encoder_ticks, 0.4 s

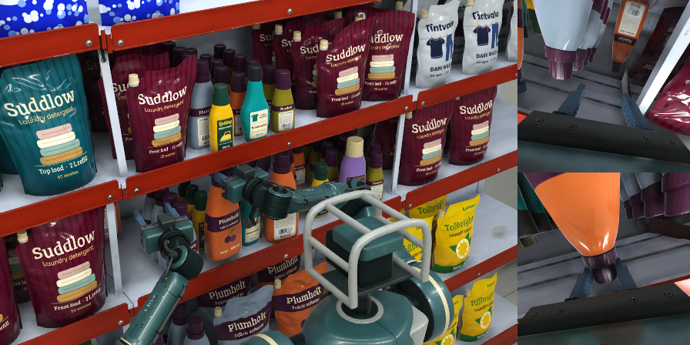R joints 118 4 -69 96 30 -96 73, 484 69 1313, 99 11 1, -11 99 1, 39. L joints 84 67 -34 130 48 -69 50, 468 268 1267, 99 -13 6, 13 99 0, 65. Torso joints 283. Base. Camera -830 854 2121, 73 -50 -47, -56 -83 0
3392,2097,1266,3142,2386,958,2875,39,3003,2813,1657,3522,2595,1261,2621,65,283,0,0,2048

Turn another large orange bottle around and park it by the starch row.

3396,2078,1255,3123,2374,936,2884,1,3017,2663,1544,3349,2367,1227,2619,65,288,0,0,2048
